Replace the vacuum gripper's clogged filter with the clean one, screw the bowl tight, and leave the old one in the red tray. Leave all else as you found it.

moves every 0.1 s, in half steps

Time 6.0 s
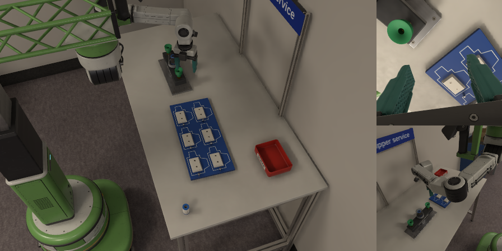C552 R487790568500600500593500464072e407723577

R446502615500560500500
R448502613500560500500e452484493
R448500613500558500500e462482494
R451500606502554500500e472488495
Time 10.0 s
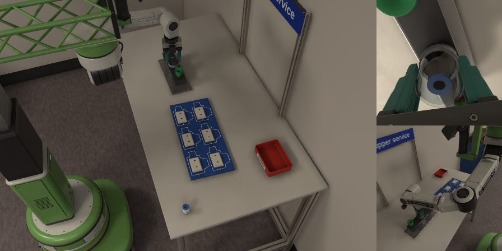C552 R471811603500600500598500519051e396734572

R500500498500386500500
R502500498500386500500e498512496
R502500498500386500500
R502500498500388500500
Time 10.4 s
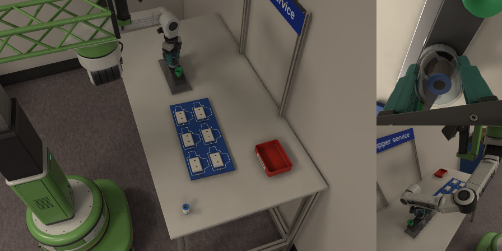C552 R471811603500600500552500586051e396737571

R502500498500388500500e501516494
R502500498500386500500
R502500500500386500500
R502500500500386500500e503520494
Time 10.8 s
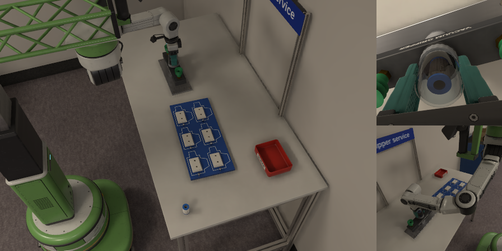C552 R471811603500600500471500596051e396741570

R502500500500386500500
R502500500500386500500
R502500500500386500500e503520492
R502500500500386500500
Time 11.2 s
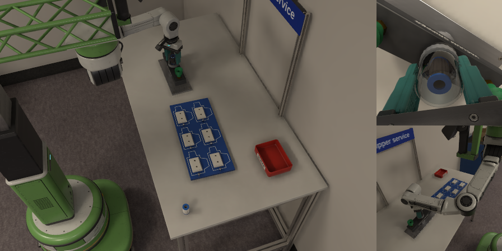C552 R471811602500600500410500543051e396746568

R502500500500386500500
R502500500500386500500e505524490
R502500500500388500500
R502500500500388500500e507524491
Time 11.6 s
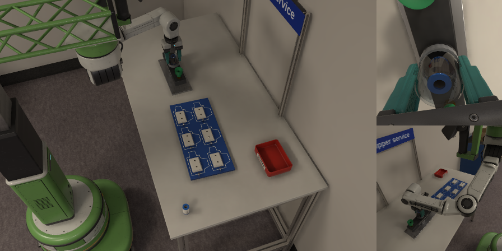C552 R471811602500600500407500462051e397751566

R500500500500386500500
R500500500500386500500e507526487
R500500500500386500500
R500500500500386500500e510528485
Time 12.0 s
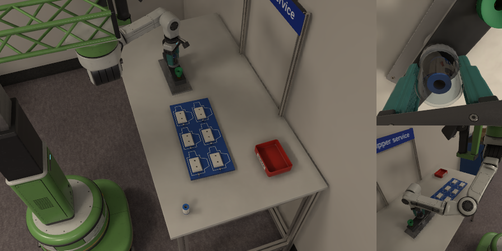C552 R471810603500600500466500406051e398756563

R500500500500398500500
R500500500500422500500
R500500500500450500500e503512494
R500500500500478500500
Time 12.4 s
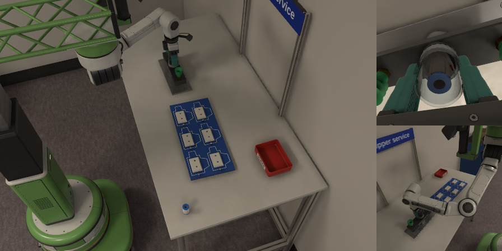C552 R471810603500600500524500403051e400761561

hold
hold
R500500500500500500514
R500500500500500500508
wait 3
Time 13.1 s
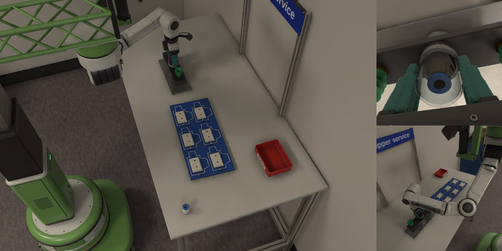C552 R471810603500600500527500404056e400761561

hold
R500500498500504500500
R500500498500528500500
R500500500500558500500
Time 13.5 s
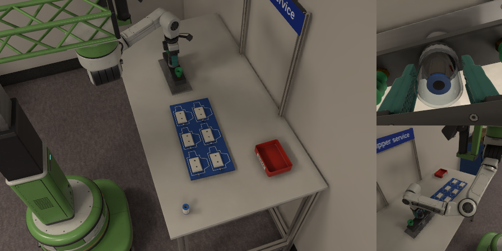C552 R471811602500600500518500402059e400761561

R500498500500588500500e491474513
R500498500500608498500
R498498500500616500500e488468515
R500500500500618500500
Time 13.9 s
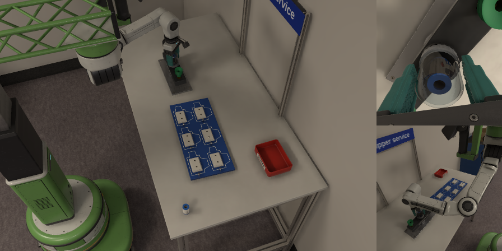C552 R471811602500600501448500415059e398755564

R500500500500618500500e494470516
R500500500498618500500
R498498500500618500500
R500498500500618500500e497472512
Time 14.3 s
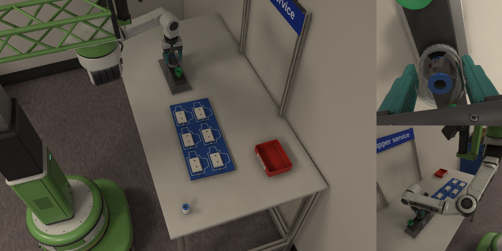C552 R471811603500600500401500485059e397750567

R500498500500618500500
R500500500500618500500e499472512
R500500500500618500500
R500498500500618500500
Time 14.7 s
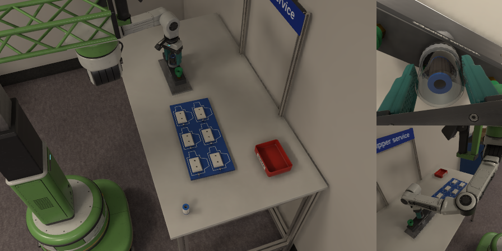C552 R471811603500600500425500566059e396744569

R500500500500618500500e499476508
R500500500500618500500
R500498500500618500500
R500498498500618500500e501478508
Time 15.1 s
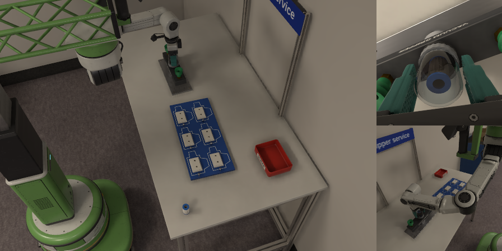C552 R471811603500600500502500600059e396740570

R500500498500618500500
R500500500500620500500
R500500500500620500500e500484504
R500498500500618498500
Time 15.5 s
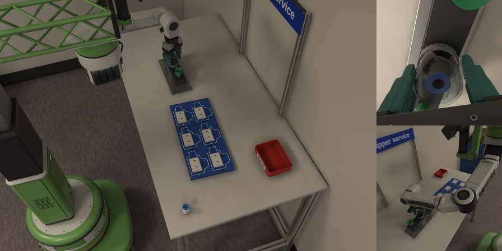C552 R471811603500600500578500562059e396736572

R498498500500618500500
R500500500500618500500e500484504
R500500500500618500500
R498498500500614500500
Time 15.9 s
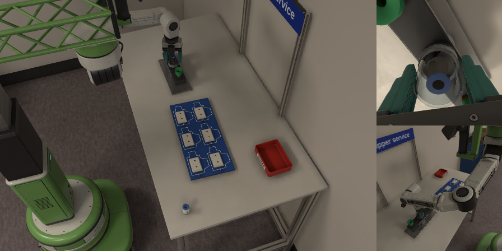C552 R471811603500600500598500480059e397733573

R500498500500594500500e498488502
R500500500500568500500
R500500500500536500500
hold
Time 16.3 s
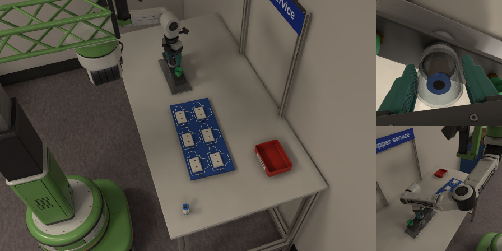C552 R471811603500600500575500434059e397731573

R500498500500502500500
hold
hold
R500500500500500500483
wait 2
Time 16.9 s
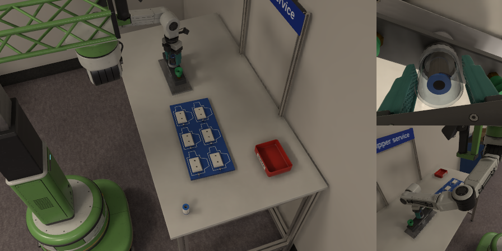C552 R471811603500600500574500433059e397731573

hold
hold
R500498498
R500498498500494500500
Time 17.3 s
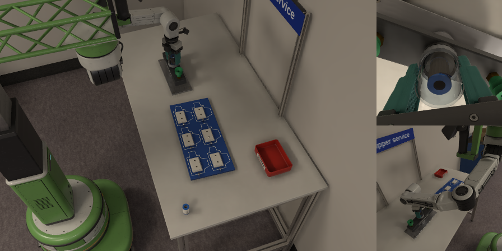C552 R471811603500600500574500433051e397731573

R500498498500470500500
R500498498500442500500e500502500
R500498498500412500500
R500498498500392500500
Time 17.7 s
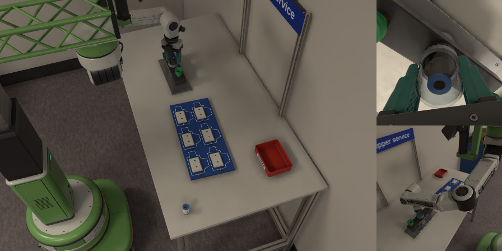C552 R471811603500600500594500467051e397732573

R500498498500382500500e496510496
R500498498500380500500
R500498498500380500500
R502498498500382500500e498514496
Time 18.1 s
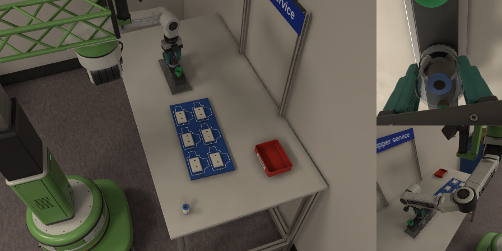C552 R471811603500600500586500551051e396735572

R502498498500382500500
R502498498500380500500e498514496
R502498498500380500500
R502498498500380500500
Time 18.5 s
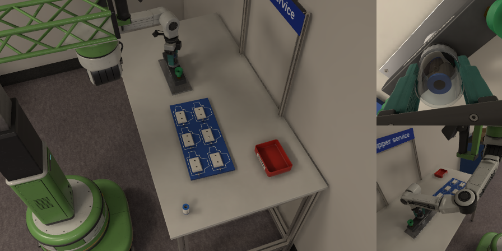C552 R471811603500600500517500599051e396738571

R502498498500380500500e501518494
R504498500500382500500
R502498500500382500500
R502498500500380500500e503520492
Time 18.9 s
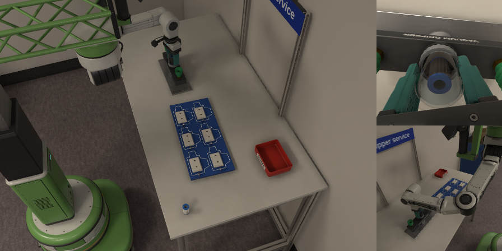C552 R471810602500600500436500577051e396743569

R502498500500380500500
R502498500500380500500e505520492
R502498502500380500500
R502498502500380500500e505524490
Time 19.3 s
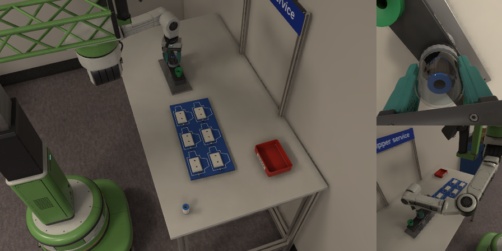C552 R471810602500600500400500500051e396748567

R502498502500380500500
R502498502500380500500e505526488
R500498500500380500500
R500498500500382500500e507526489
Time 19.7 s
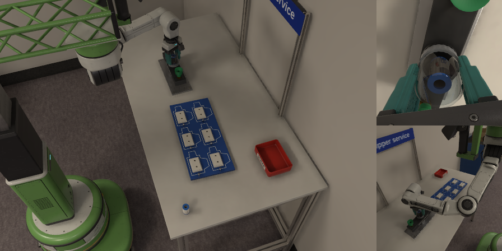C552 R471810602500600500436500423051e397754565

R500498500500382500500
R500498500500386500500e509526487
R500498500500406500500
R500500500500432500500
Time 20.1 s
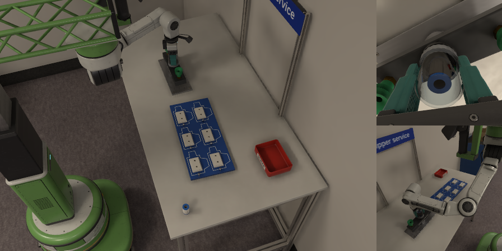C552 R471810603500600500511500401051e399759562

R500500500500462500500
hold
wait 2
R500500500500500500514
R500500500500500500508
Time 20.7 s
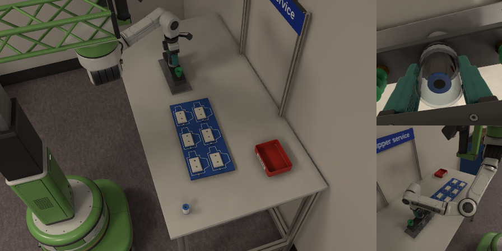C552 R471810603500600500527500404051e400761561

hold
hold
hold
hold
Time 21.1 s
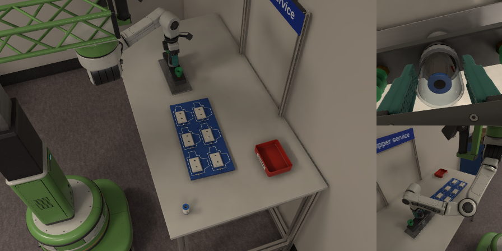C552 R471810603500600500527500404059e400761561

hold
hold
R498498498500516500500
R500498498500544500500e493484507
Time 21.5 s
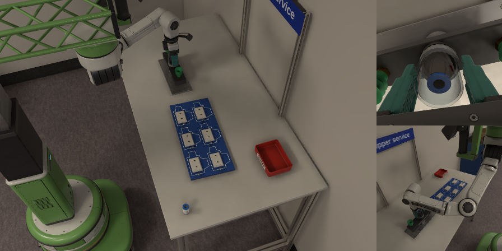C552 R471810602500600500519500402059e400760561

R500498500500574500500
R500500502500598500500e490472515
R500500500500612500500
R500498500500618500500e490470515
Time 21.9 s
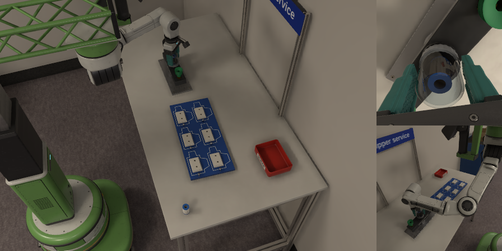C552 R471810603500600500448500415059e398755564

R500498500498618500500
R498498500498618500500e493470513
R500500500500618500500
R500500500500618500500
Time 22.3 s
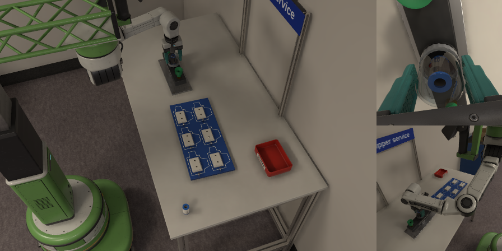C552 R471810603500600500401500485059e397749567

R500500498500618500500e497476510
R500498500500618500500
R498498500500618500500e497474510
R500500500500618500500
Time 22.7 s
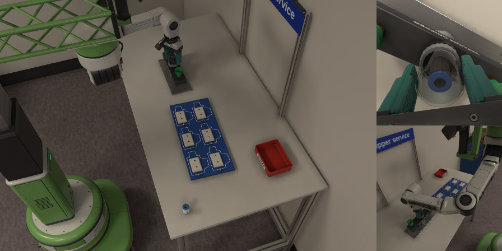C552 R471810603500600500425500566059e396744569

R500500500500618500500e501474510
R500500500500620500500
R500498500500620500500
R500498500500618500500e499480506
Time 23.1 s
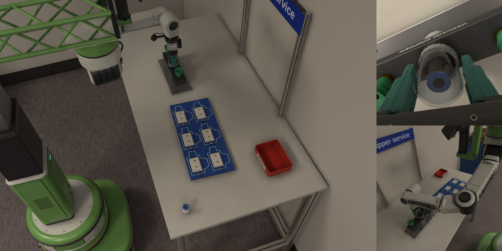C552 R471810603500600500503500600059e396739570

R500500498500618500500
R500500500500618500500
R500500498500618500500e501482506
R500498500500618500500
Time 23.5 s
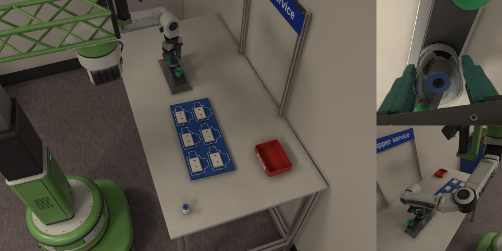C552 R471810603500600500578500563059e396736572

R498498500500618500500
R500498500500618500500e500484504
R500498500500618500500
R500500500500618500500
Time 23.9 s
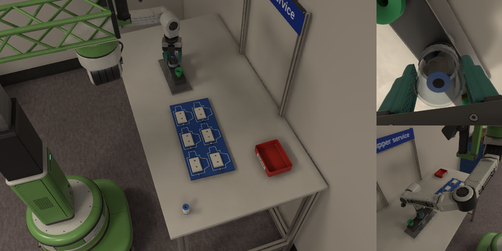C552 R471810603500600500598500481059e397732573

R500500500500606500500e500490502
R500500500500584500500
R500500500500552500500
R500500500500522500500
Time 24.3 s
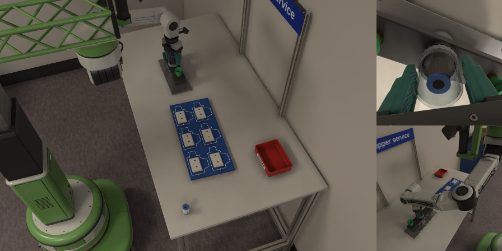C552 R471810603500600500575500434059e397731573

hold
hold
R498498500500500500483
hold
hold
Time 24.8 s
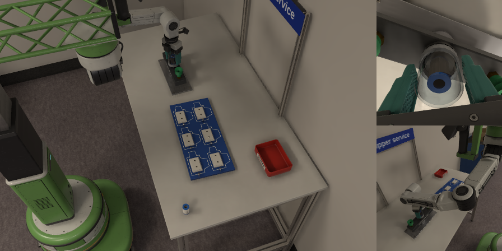C552 R471810603500600500575500433059e397731573

hold
hold
hold
R500500498500496500500
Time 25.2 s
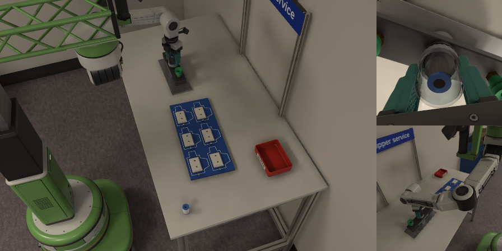C552 R471810603500600500575500433051e397731573

R500500498498470500500e498498500
R500500498498440500500
R500500498500412500500
R500500498500394500500e496514496
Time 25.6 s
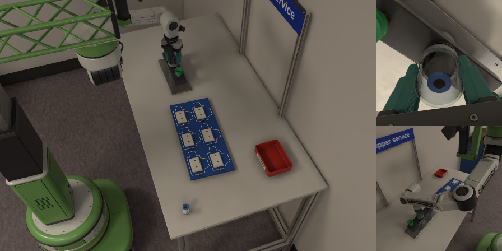C552 R471810603500600500595500467051e397732573

R500500498498384500500
R500500498500382498500e496514496
R502500498500382500500
R502500498500382498500e498512496
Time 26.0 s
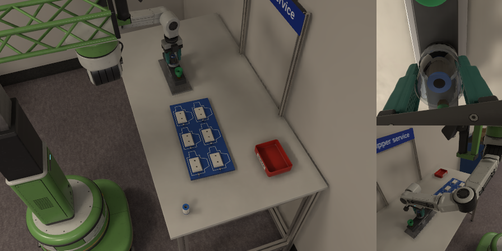C552 R471810603500600500587500550051e396735572

R502500498500382498500
R502500500500382498500
R502500500500380500500e498514496
R502500500500380500500
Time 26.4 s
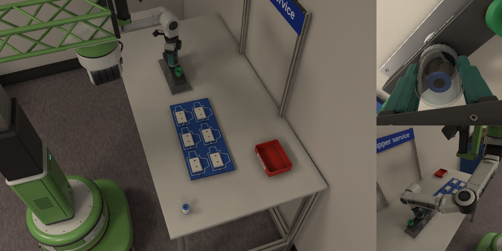C552 R471810603500600500517500599051e396738571

R502500500500382500500
R502500500500382500500
R502500500500382500500e501516494
R502500500500382500500
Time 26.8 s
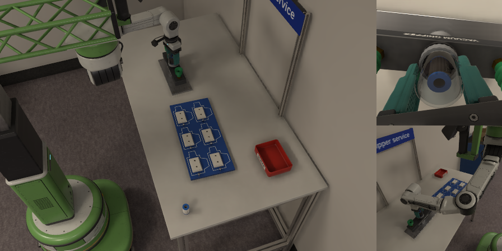C552 R471810603500600500436500577051e396742570

R502500500500382500500
R502500500500380500500e503524490
R502500500500380500500
R502500500500382500500
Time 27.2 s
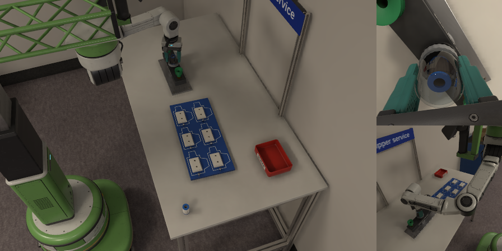C552 R471810603500600500400500500051e396747567

R502500500500382500500e505524490
R500500500500382500500
R500500500500382500500
R500500500500382500500e507528489
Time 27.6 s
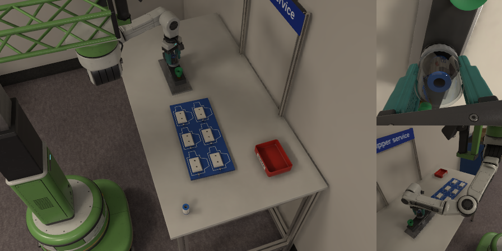C552 R471810603500600500435500424051e397753565

R500500500500380500500
R500500500500384500500e509526487
R500500500498406500500
R500500500498432500500
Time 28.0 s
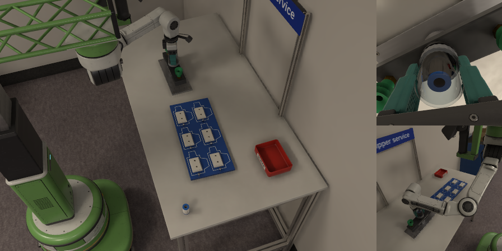C552 R471810603500600500510500401051e399758562

R500500500500462500500
hold
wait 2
R500500500498500500514
R500500500498500500508
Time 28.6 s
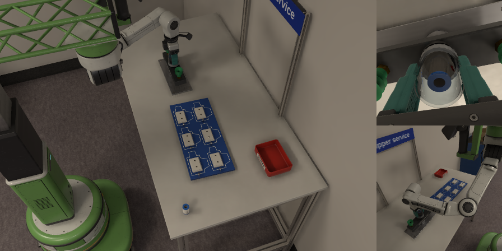C552 R471810603500600500527500404051e400760561

hold
hold
hold
hold
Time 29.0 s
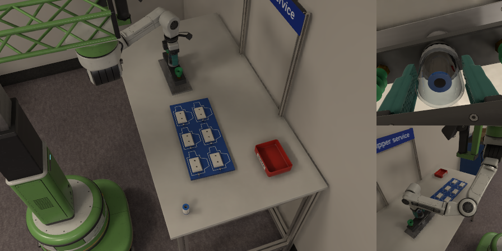C552 R471810603500600500527500404059e400760562

R500500498500514500500
R500500498500538500500e493486507
R500498500500564500500
R500498500500586500500
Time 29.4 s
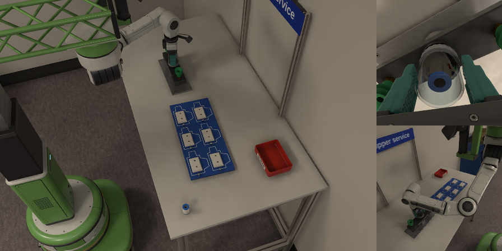C552 R471810603500600500493500400059e399757563

R500500498500598500500e489476511
R500498500500600498500
R500498500500600500500e493472513
R500500500500602500500
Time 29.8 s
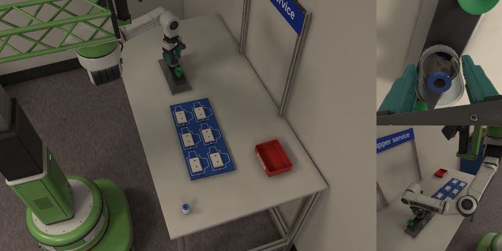C552 R471810603500600500427500431059e397752565

R500498500500602500500
R498498500500602500500e495476510
R500498500500590500500
R498500500500570500500
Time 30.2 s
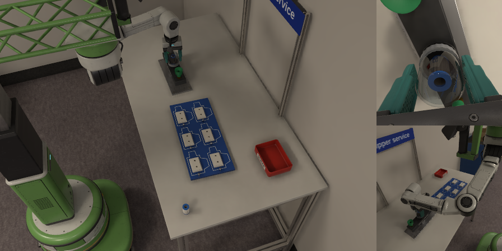C552 R471810603500600500400500494059e396747567

R500500500500544500500
R500500500500520500500
hold
hold
R500498500500500500483
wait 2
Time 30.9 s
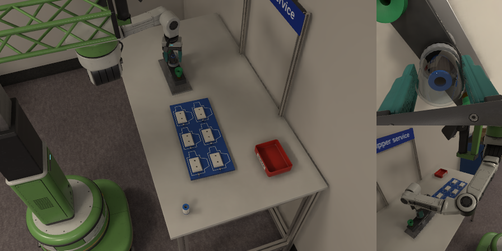C552 R471810603500600500400500508059e396747568

hold
hold
R500500498
R500500498500494500500
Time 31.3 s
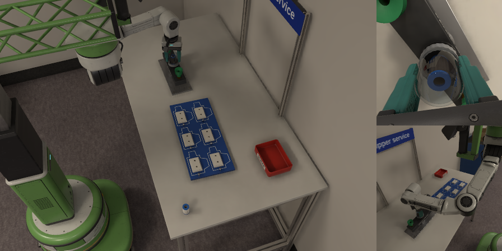C552 R471810603500600500400500508052e396747568

R500500498500470500500e500502500
R500500498500442500500
R500500498500414500500
R500500498500392500500e503522490
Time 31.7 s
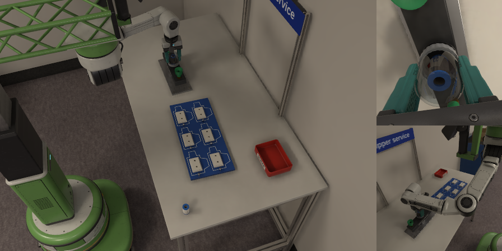C552 R471810603500600500405500470051e396749567

R500500498500384500500
R502500498500382500500
R502498498500382500500e507528487
R502496498500384500500
